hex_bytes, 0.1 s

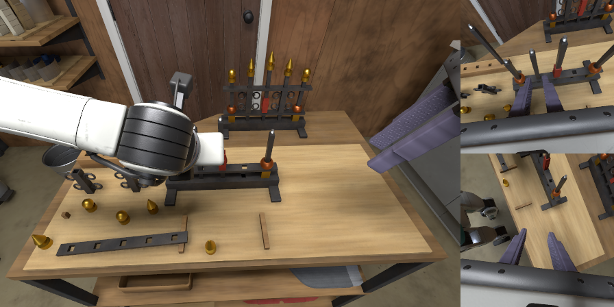R 238 240 236, -30 94 16, 46 0 89, 47. L -78 339 320, -3 77 64, 100 0 4, 24. Base. Head -3 46. Camera 531, 0 72 70, 100 0 0

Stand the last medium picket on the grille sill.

800800800800800800A1488D7A37697FE7D0802B4B800800800800800
